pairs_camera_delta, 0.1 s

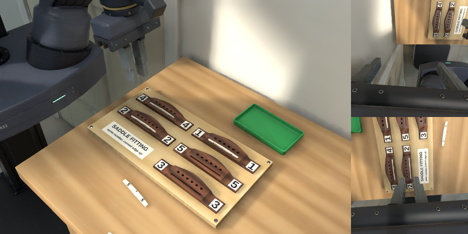R -71 -82 675, 12 78 61, -67 52 -53, 15. L 1 -331 705, 0 72 70, -72 48 -50, 110. Camera 1383, 0 -72 -70

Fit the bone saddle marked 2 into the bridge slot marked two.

done
